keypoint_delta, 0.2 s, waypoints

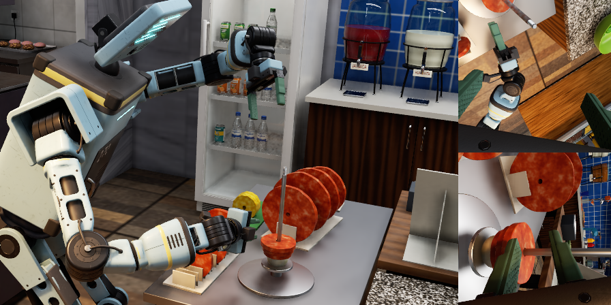R 104 701 1529, 51 30 81, 13 -95 27, 32. L 123 380 1611, 11 82 -56, 53 -53 -67, 110. Base. Camera 869, 2 30 95, 100 -5 0

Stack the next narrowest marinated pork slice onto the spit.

R495442549462547482468557504 L500501501502499501500499499 B500500500
